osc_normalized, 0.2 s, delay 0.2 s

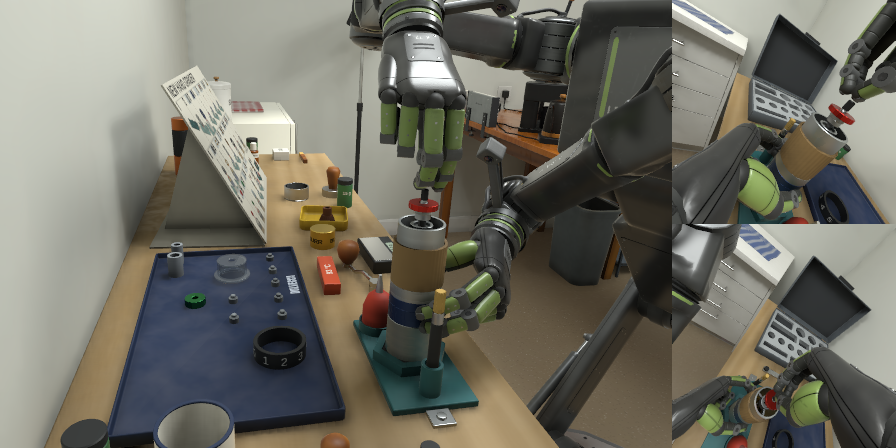R 520 25 216, 0 -1 -100, 45 89 -1, 0, tips 16 45 121, 23 55 123, 6 54 122, -10 40 64, -21 39 58. L 519 24 75, 90 -23 -37, -25 -97 0, 47, tips 15 -17 124, 24 -79 126, 6 -79 126, -10 -43 56, -22 -42 50. Base. Camera 859 405 350, -49 -80 -35, -86 51 3

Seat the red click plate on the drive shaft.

[0.000, -0.001, -0.004, 0.000, 0.000, 0.000, 0.79, 0.000, 0.000, 0.000, 0.000, 0.000, 0.000, 0.000, 0.000, 0.000, 0.000, 0.000, 0.000, 0.000, 0.000, 0.000, 0.000, 0.000, 0.000, 0.000, 0.000, 0.000, 0.32, 0.000, 0.000, 0.000, 0.000, 0.000, 0.000, 0.000, 0.000, 0.000, 0.000, 0.000, 0.000, 0.000, 0.000, 0.000, 0.000, 0.000, 0.000]
